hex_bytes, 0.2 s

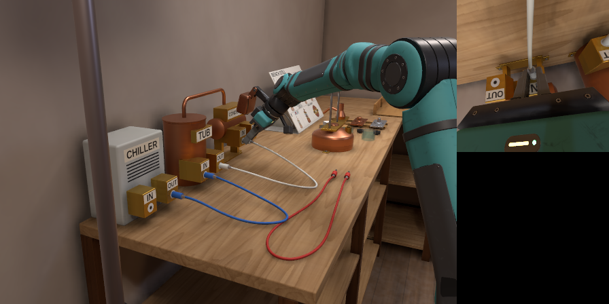R 64 351 1289, -56 78 29, -46 0 -89, 14. Camera 443, 0 29 96, 100 1 0

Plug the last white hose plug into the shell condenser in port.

8098027F9801800802B4B
